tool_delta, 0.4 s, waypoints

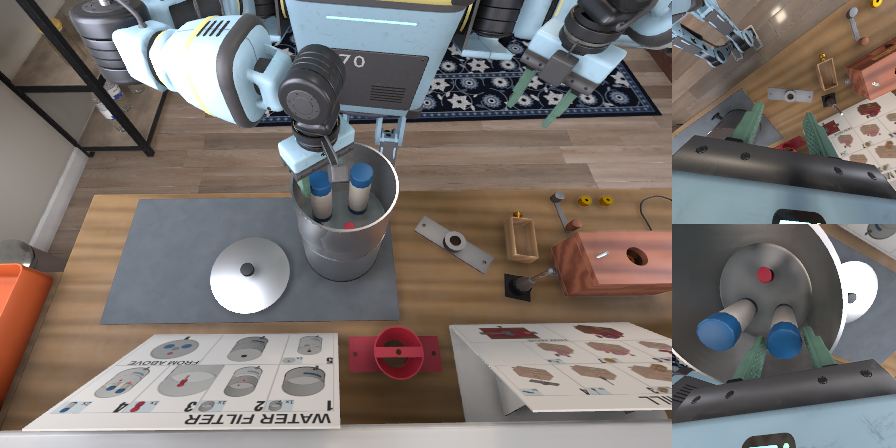R -28 471 324, 0 100 0, -81 0 -58, 52. L 340 384 417, 0 100 0, 70 0 -71, 56. Base. Camera 750, 0 89 45, 100 0 0

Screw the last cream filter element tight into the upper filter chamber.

R500500500500500500481
